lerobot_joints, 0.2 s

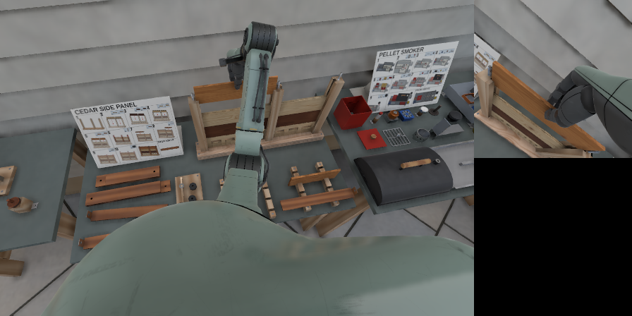R joints 32 40 90 16 -97 -18, 692 -287 1107, -2 4 -100, 99 -11 -2, 4, tips 19 43 149, 27 66 150, 5 66 149, -16 62 146. Torso joints 725. Base. Head -24 60. Camera 91 -27 1688, 46 -20 -87, -40 -92 0
{"j1.pos": 31.5, "j2.pos": 39.6, "j3.pos": 89.9, "j4.pos": 16.1, "j5.pos": -96.7, "j6.pos": -17.8, "grip.pos": 3, "thumb_x.pos": 19.3, "thumb_y.pos": 43.2, "thumb_z.pos": 149.1, "index_x.pos": 26.9, "index_y.pos": 66.4, "index_z.pos": 150.5, "middle_x.pos": 4.9, "middle_y.pos": 65.6, "middle_z.pos": 149.1, "ring_x.pos": -15.7, "ring_y.pos": 62.2, "ring_z.pos": 145.8, "t1.pos": 724.6, "forward.pos": 0.0, "left.pos": 0.0, "turn_left.pos": 0.0, "pan.pos": -23.7, "tilt.pos": 59.9}

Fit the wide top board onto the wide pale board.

{"j1.pos": 31.5, "j2.pos": 38.6, "j3.pos": 89.1, "j4.pos": 16.0, "j5.pos": -95.0, "j6.pos": -18.3, "grip.pos": 0, "thumb_x.pos": 19.3, "thumb_y.pos": 55.4, "thumb_z.pos": 145.1, "index_x.pos": 26.8, "index_y.pos": 57.5, "index_z.pos": 147.2, "middle_x.pos": 5.1, "middle_y.pos": 64.4, "middle_z.pos": 148.6, "ring_x.pos": -16.1, "ring_y.pos": 60.0, "ring_z.pos": 145.0, "t1.pos": 724.6, "forward.pos": 0.0, "left.pos": 0.0, "turn_left.pos": 0.0, "pan.pos": -23.7, "tilt.pos": 59.9}
